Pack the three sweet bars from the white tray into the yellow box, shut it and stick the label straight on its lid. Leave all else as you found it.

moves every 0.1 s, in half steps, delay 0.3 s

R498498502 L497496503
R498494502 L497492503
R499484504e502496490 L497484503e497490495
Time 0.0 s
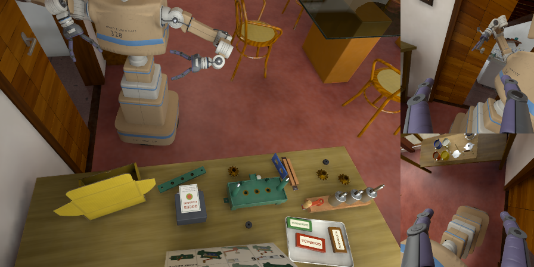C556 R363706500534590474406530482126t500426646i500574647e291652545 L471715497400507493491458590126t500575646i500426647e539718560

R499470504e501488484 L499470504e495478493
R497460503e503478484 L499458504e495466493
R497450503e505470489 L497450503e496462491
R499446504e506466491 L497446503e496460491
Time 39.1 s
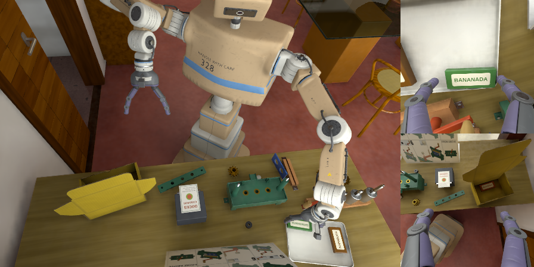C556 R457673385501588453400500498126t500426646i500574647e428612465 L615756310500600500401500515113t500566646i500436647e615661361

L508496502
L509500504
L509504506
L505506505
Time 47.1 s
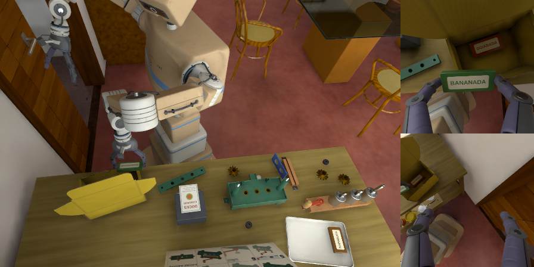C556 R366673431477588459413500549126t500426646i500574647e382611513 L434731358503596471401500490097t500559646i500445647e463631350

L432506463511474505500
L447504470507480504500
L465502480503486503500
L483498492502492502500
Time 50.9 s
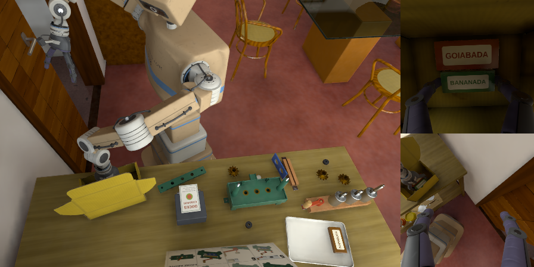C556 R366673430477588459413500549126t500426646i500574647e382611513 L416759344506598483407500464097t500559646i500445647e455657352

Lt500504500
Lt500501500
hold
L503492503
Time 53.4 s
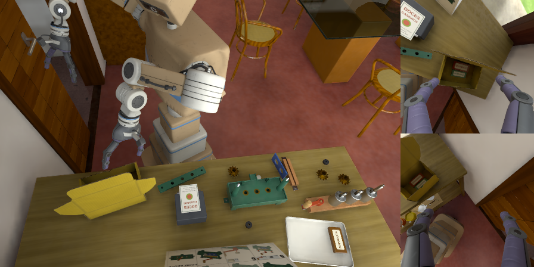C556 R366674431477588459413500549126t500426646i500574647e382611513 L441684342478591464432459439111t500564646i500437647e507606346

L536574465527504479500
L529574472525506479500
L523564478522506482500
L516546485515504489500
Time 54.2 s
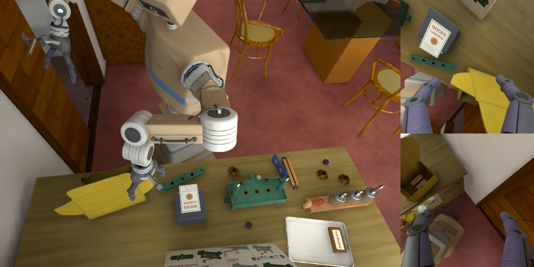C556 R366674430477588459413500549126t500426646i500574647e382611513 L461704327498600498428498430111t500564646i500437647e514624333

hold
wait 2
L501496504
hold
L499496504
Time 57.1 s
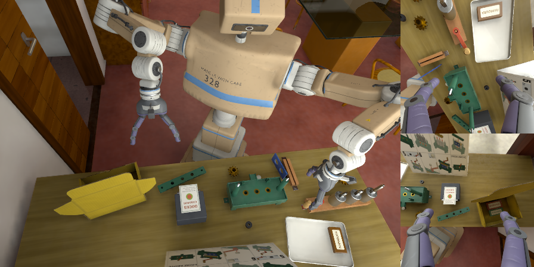C556 R468673355505588453401500488126t500426646i500574647e432611430 L606707327499600500483500402111t500564646i500437647e645625364

hold
hold
hold
hold
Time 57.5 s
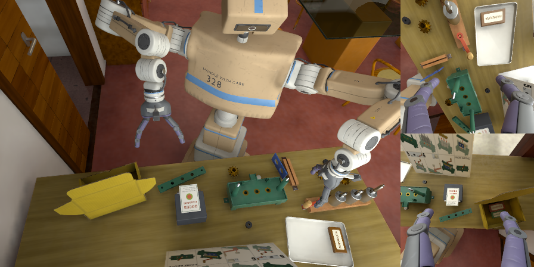C556 R471674353507588454401500486126t500426646i500574647e434612429 L611706329500600501485501401111t500564646i500437647e648625366

hold
L505504495498500498500t500499500i500501500
L518514485497498497500
L533528470493496496500
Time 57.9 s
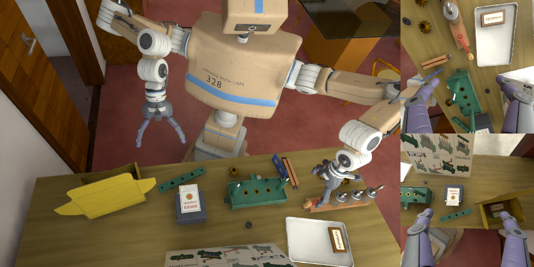C556 R472673353506588453401500486126t500426646i500574647e434611429 L611707329500600501485500401111t500564646i500437647e648625366

L544538460491494494500
L552548450490494490500
R499498504 L555550446490494488500e489534475
L553552444491494484500e482538469
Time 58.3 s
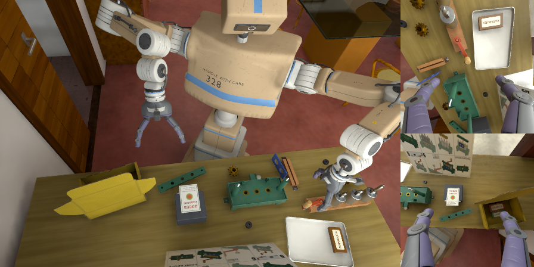C556 R472674353506588453401500486126t500426646i500574647e434611429 L615710325501600498487499401109t500563646i500438647e649627365

L555552445494494480500e467538462
L556552443497496475500e447540452
L553552446500496471500e432544448
L551554444503494468500e410558443
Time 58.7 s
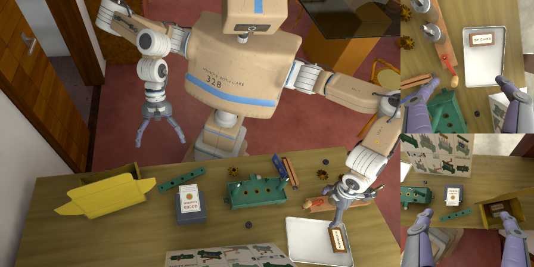C556 R472674353506588453401500486126t500426646i500574647e434611429 L627721313510599493491494401109t500563646i500438647e647634360

L550558448504494470500e399576447
L539564462503496478500e414588463
L527568477499500485500e438592476
L516556493500500492500e455576492
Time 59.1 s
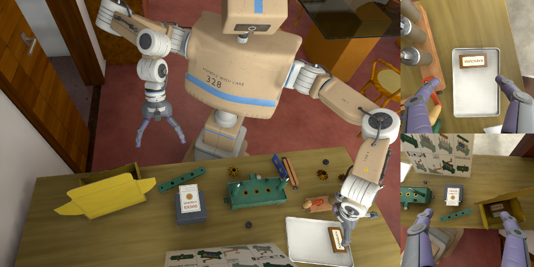C556 R472674353506588453401500486126t500426646i500574647e434611429 L639733301529595496494497400109t500563646i500438647e633643350

L507538504e472550498
L501518504
hold
hold
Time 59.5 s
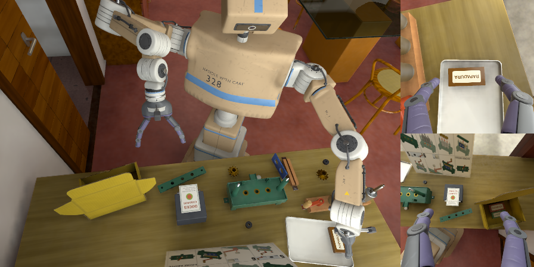C556 R472674353506588453401500486126t500426646i500574647e434611429 L647747295540592499496501400109t500563646i500438647e620660345

hold
hold
hold
L498494508
hold
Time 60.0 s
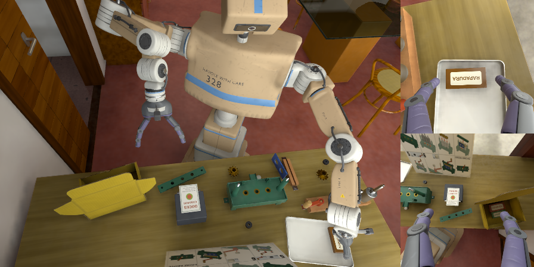C556 R472674353506588453401500486126t500426646i500574647e434611429 L647750294541591499496500400109t500563646i500438647e619663345

hold
hold
L498508508
L500520508
L500526508
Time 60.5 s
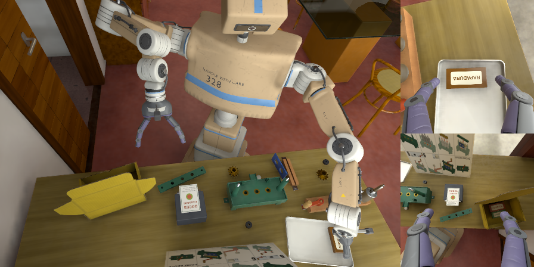C556 R472674353506588453401500486126t500426646i500574647e434611429 L647750295541591499496500400109t500563646i500438647e619662345

L503526507
L503524507
L503518507e481536504
L499508504
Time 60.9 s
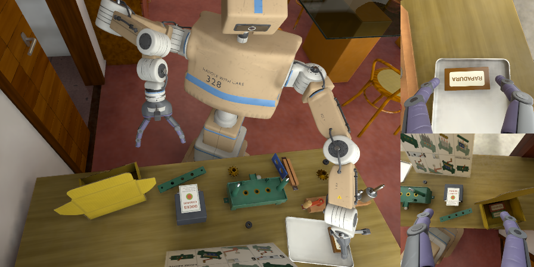C556 R472674353506588453401500486126t500426646i500574647e434611429 L647755295541591499496501400109t500563646i500438647e618666345

hold
hold
hold
hold
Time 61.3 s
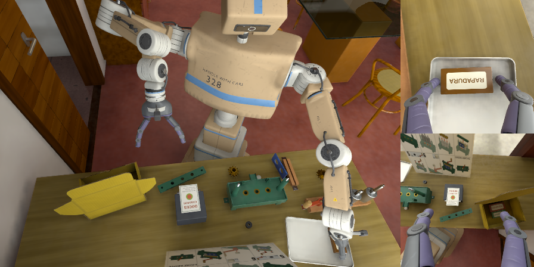C556 R472674353506588453401500486126t500426646i500574647e434611429 L647759295541591499496500400109t500563646i500438647e615672345

Lt500495500i500505500
hold
Li500505500
Lt500497500i500506500
Li500506500
Lt500497500i500506500
Lt500497500i500506500
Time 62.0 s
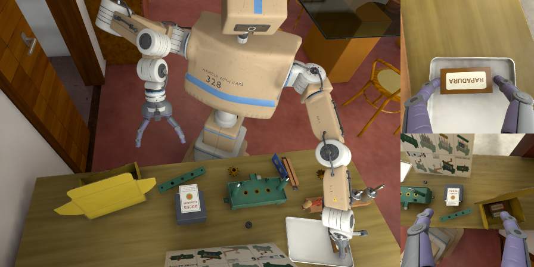C556 R472674353506588453401500486126t500426646i500574647e434611429 L647759295541591498496500400101t500559646i500442646e615672345

Lt500500501i500502500
Lt500497501i500508501
L498496508t500492501i500513501
L500494508t500489501i500517501
L500482508
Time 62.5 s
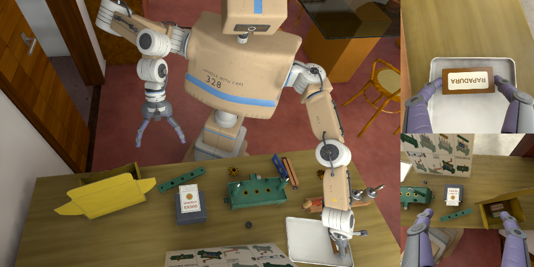C556 R472674353506588453401500486126t500426646i500574647e434611429 L647759295541591499496500400095t500558646i500446646e615672345

L498464508t500487500i500518500
L490438508
L479418512
L458414524503506503500
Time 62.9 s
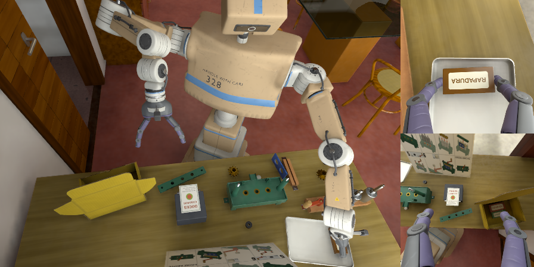C556 R472674353506588453401500486126t500426646i500574647e434611429 L648758295541591499496500400092t500557647i500448647e616670345

L437418535507514506500e525428506
L429426544509518506500e509430506
L424430549511518505500e492428507
L422434548511518505500e480432506
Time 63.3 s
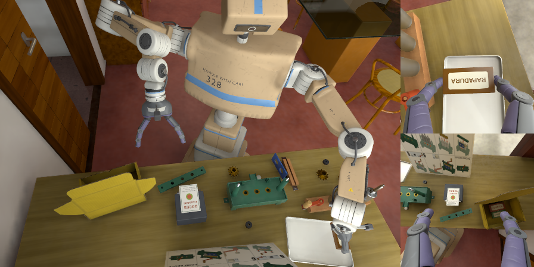C556 R472673353506588453401500486126t500426646i500574647e434611429 L643743297540592498494501400092t500557646i500448647e624657346

L424434549511518506500e474434507
L422434548511518506500e467434509
L421436550511518506500e461434512
L421440554511518505500e456436515
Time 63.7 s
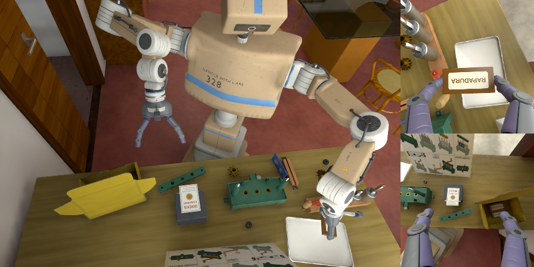C556 R472674353506588454401500486126t500426646i500574647e434611429 L625727306536593498478507403092t500557646i500448647e626641348

L419446560509518504500e455442517
L416456566508518502500e453448518
L419464572504518499500e451456518
L421476579502518498500e450468514
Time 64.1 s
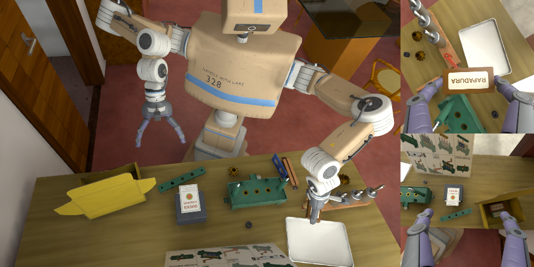C556 R472674353506588454401500486126t500426646i500574647e434611429 L608715317532595500464512407092t500557646i500448647e621627351

L422488583501516496500e446476511
L426500586499514496500e430476513
L429510591497514493500e417480515
L437520593493512492500e412496511
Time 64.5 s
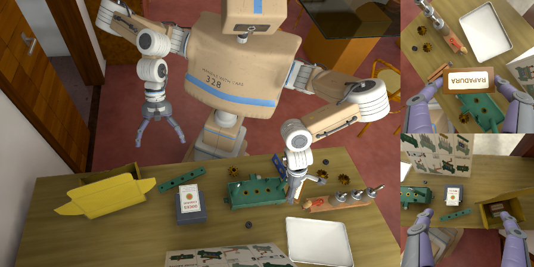C556 R472674353506588454401500486126t500426646i500574647e434611429 L592708331533594496452513413092t500557646i500448647e612617355

L441530593492512490500
L448536589492510490500
L453536582492508490500
L465528564493506492500
